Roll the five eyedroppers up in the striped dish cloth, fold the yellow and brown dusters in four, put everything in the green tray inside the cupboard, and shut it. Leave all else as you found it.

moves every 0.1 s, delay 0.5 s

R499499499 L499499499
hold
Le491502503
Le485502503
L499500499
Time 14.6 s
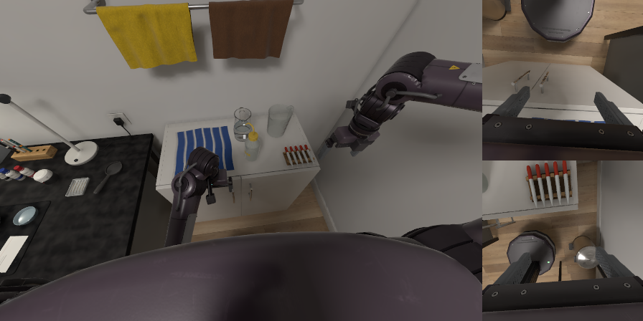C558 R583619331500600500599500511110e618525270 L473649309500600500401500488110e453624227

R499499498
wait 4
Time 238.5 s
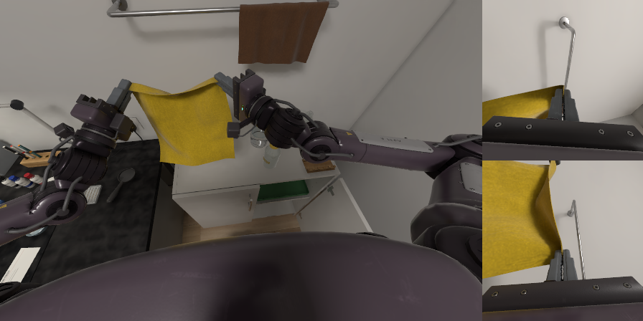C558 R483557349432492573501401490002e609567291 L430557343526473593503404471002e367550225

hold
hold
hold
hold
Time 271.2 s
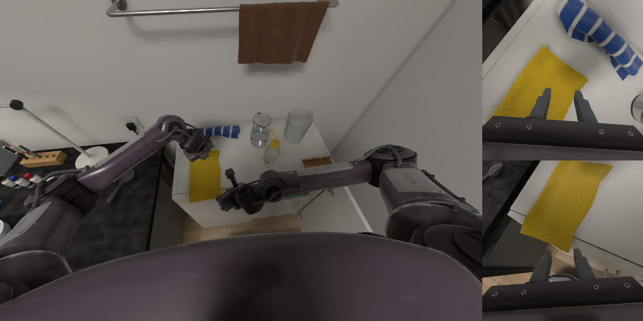C558 R479658309454580538575513565037e589585298 L456652355497590543577475558039e400588279

R500499496511490495500e487486513 L492498478507489489500
R500498496511490495500e485486513 L493498478506489489500
R501499497512490494500 L494498478506490490500
R501499497512490494500 L494499478506491490500
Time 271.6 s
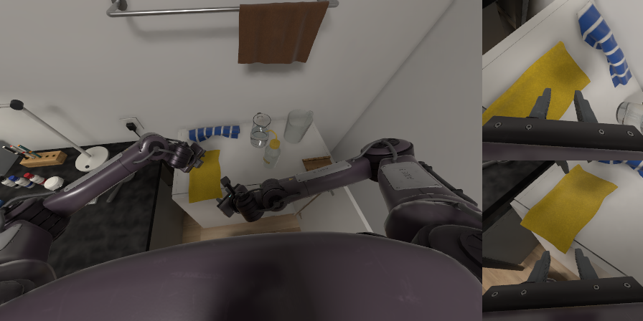C558 R479658308453576545564495576042e587582301 L451651347504586551560457568039e389589266

R501499497512491493500 L495499478506493491500
R501500496513492493503 L496500477506496492503
R501501496514493493500 L497502476506498492500
R500501497513492493500e466495507 L497503475506498492504
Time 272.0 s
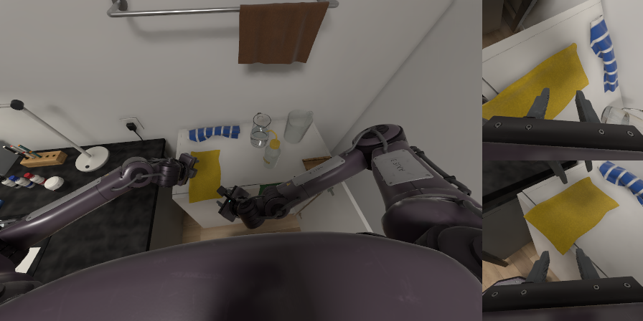C558 R479657307452572550551476583045e582577307 L448650337508580560539442572044e379585251

R499502497512493493500e488518496 L497503476506498492500
R501502497511494494500e504536488 L498503478506498493500
R503503497511493494504e506539484 L499504478506497493500
R502503497513492493500e501537483 L499506477506497493500
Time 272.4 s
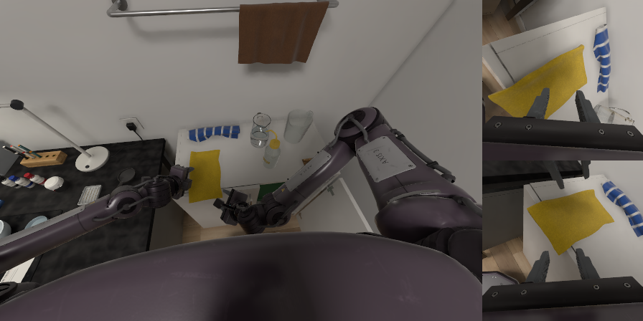C558 R479657306452567557536456582045e569570313 L445650327513573567524432569044e373579239

R500503497514492493500e495533483 L498507476506498492500
R499504497514492492500e494528484 L497508477506498492500
R499505497514493493500e495523486 L498508480505497493503
R500504497512493494500e497519486 L500508483505497493500
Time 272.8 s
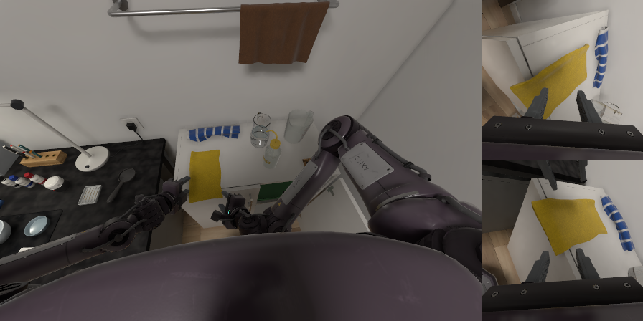C558 R479658305453562563521439576047e562576313 L444652317519565574514424564048e371573231

R500504497510495495500e503517487 L501507487505498495500
R501503498509496497500e509519484 L500506491505499497500
R500503497508497498500e514521480 L500506493505500498500
R500504498507499500500e517523474 L500507494506500500500
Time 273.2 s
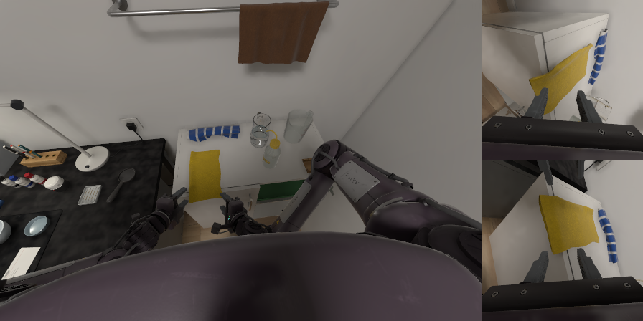C558 R479660304451554569505423564049e561590306 L443656307523556579502418557048e371572226

R501505499508500501500e515522473 L499508494507500501500
R502506498508500501500e509519476 L500509494508500501500
R501507498508500501500e504516478 L500510494508500501500
R500508498508500501500e502514479 L500511494508500501500
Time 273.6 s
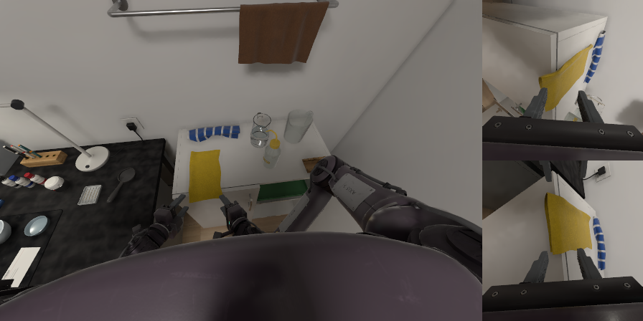C558 R479662303449547572495414551049e562598300 L442659303525548584495414551051e372576224

R500509498507500501500e501513480 L500512495508500501500
R501509498507500501500e500512480 L500513495508499501500
R501508498507500501500e498510482 L500512496507499501500
R501507498506500501500e497508485 L501510497505500501500
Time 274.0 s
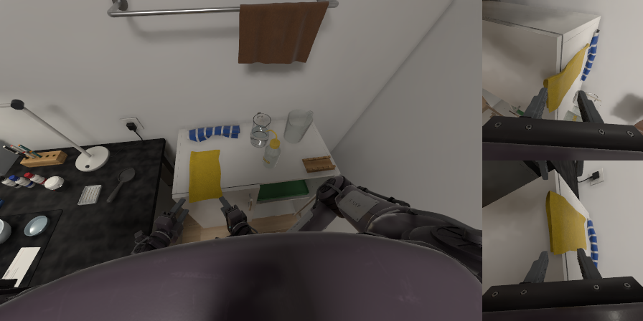C558 R478665303449538577495409541049e568608289 L442663300525539589496409541051e374582223

R501505498504500501500e498506490 L501506498504500500500
hold
hold
L500500500
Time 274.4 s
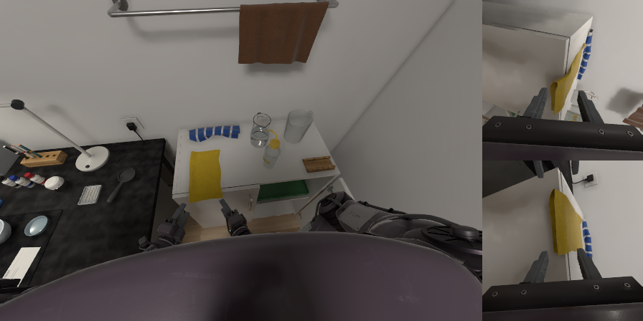C558 R478669303449528581496405531049e568614280 L441669298524528593497405530051e380590222

hold
hold
hold
hold
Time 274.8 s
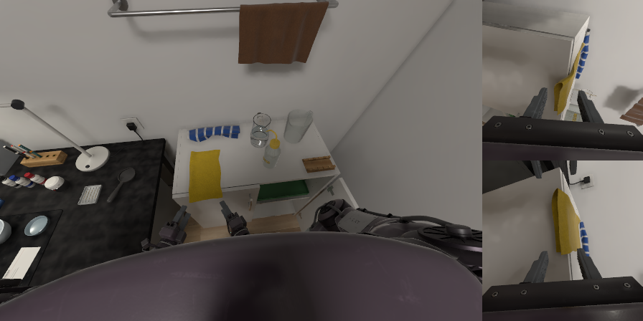C558 R478671302448523582497403526049e568616275 L441671298524524594497403525051e383595221

R502500500 L503499500
hold
L502499500
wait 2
R500502500503501500500e498504492 L501502500503500501500
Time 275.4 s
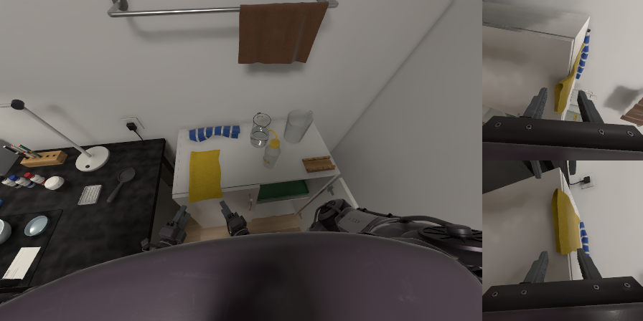C558 R478671302448524582497403526049e568616275 L441671298524524594497403525051e383595221

R500504501506502501500e497508484 L501504501505499501497
R500505502507502501500e495509481 L502504502506499501500
R501505503507502501497e494507482 L502503503507499501500
R500504504507502500500e492507483 L502504504507499501500e514515504
R499503505507502500500e491506483 L502503504507499501500
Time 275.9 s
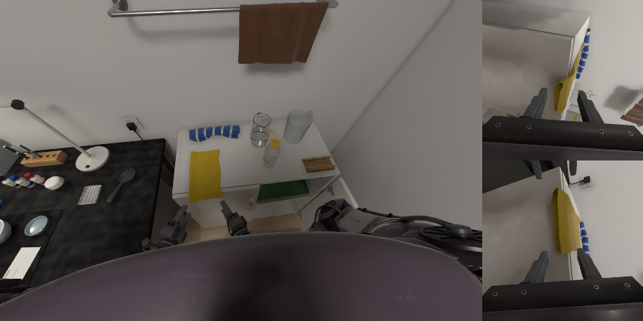C558 R479671302448523583497403525049e568616275 L442671298524523594497403525051e383595221

R499503505507502501500e490506484 L503502505507500501500
R499502505507502501500e488506485 L503502505507499501500e515513497
R498501506507502501500e487505485 L503501506507499501500e516513495
R498500506507502501497e486504485 L503500506507499501497e516512496
